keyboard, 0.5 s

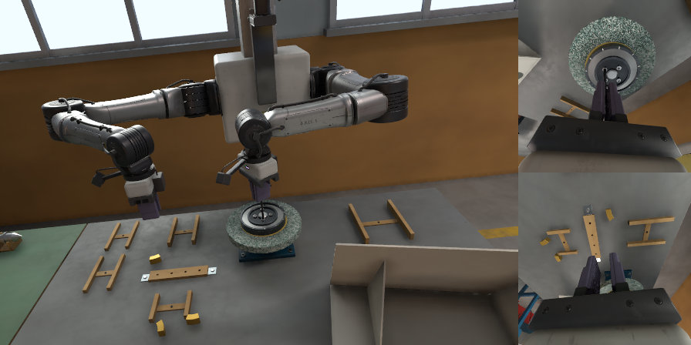R -301 447 641, 0 100 0, -14 0 99, 19. L -35 443 673, 2 100 1, -55 0 84, 5. Base. Camera 627, -4 49 87, 100 9 0

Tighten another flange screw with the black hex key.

L> a1 r5 w1 q52 x5
